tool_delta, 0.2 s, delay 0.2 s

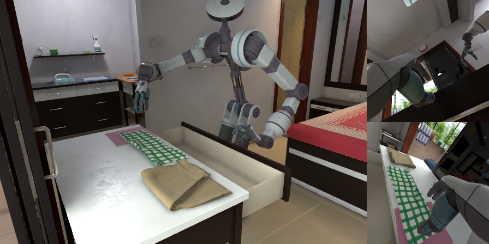R -251 371 1462, -4 98 -18, -20 -18 -96, 90, tips 21 3 153, 30 113 154, 5 113 154. L 299 558 1435, -84 14 -52, 11 99 8, 40, tips 21 -28 153, 29 -88 155, 6 -88 155. Base. Camera 1394, -1 30 95, 100 3 0

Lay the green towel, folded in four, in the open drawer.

R500500499500500500499i500499500m500500500 L500485494499500500500t500500500i500500500m500500500 B500500500
